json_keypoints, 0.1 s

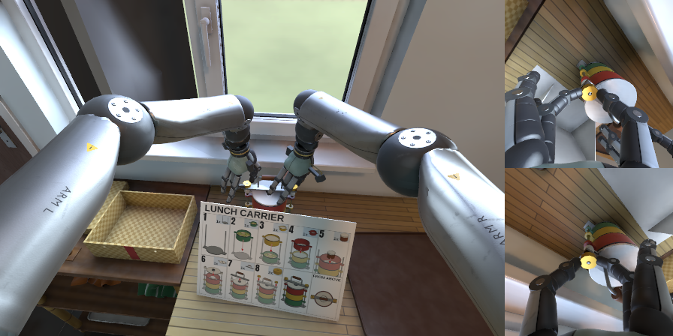R 717 -92 990, 8 7 -99, -66 75 0, 20, tips 0 -20 144, 23 84 143, 0 18 146, -23 85 142. L 718 66 992, 12 -10 -99, 61 -78 15, 20, tips 0 21 145, 23 -79 145, 0 -17 146, -23 -84 143. Base. Head 4 41. Camera 143 6 1563, 75 5 -66, 7 -100 0
{"right": {"points": [707.8, -100.1, 1109.5, 730.5, -107.4, 990.1, 703.7, -77.1, 990.0], "thumb": [0.0, -20.2, 144.1], "index": [23.0, 83.8, 143.2], "middle": [0.0, 17.8, 146.2], "ring": [-23.0, 84.9, 142.4]}, "left": {"points": [703.3, 77.5, 1110.5, 730.1, 50.2, 995.0, 705.5, 81.3, 988.9], "thumb": [0.0, 21.1, 144.9], "index": [23.0, -78.9, 144.6], "middle": [0.0, -16.7, 145.9], "ring": [-23.0, -84.3, 142.9]}, "base": [0.0, 0.0, 0.000], "head": [0.069, 0.715]}

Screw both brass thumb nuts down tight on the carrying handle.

{"right": {"points": [706.8, -100.0, 1109.9, 724.4, -101.3, 990.6, 707.5, -82.2, 990.6], "thumb": [0.0, -8.7, 140.2], "index": [23.0, 87.8, 140.9], "middle": [0.0, 0.4, 139.1], "ring": [-23.0, 84.8, 142.5]}, "left": {"points": [702.3, 77.1, 1109.8, 724.5, 55.7, 993.1, 708.8, 75.4, 989.3], "thumb": [0.0, 8.3, 140.4], "index": [23.0, -78.1, 145.0], "middle": [0.0, -0.4, 139.1], "ring": [-23.0, -87.4, 141.0]}}
